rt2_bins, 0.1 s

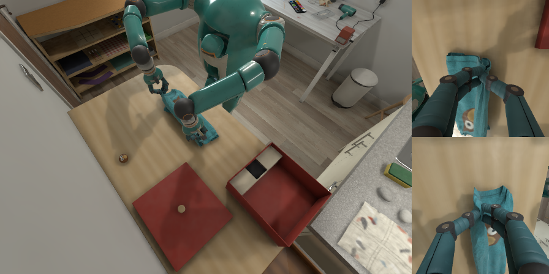R 468 -45 71, -18 3 -98, -96 20 18, 0, tips 0 -8 145, 12 8 146, -12 8 146. L 532 274 70, -20 4 -98, 96 -21 -20, 0, tips 0 6 144, 12 -4 146, -12 -5 146. Base. Camera 821 573 799, -37 -32 -87, -68 74 1

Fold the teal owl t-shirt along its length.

0 132 128 124 128 130 128 255 128 128 128 128 128 128 128 128 128 131 128 124 128 130 128 255 128 128 128 128 128 128 128 128 128 128 128 128
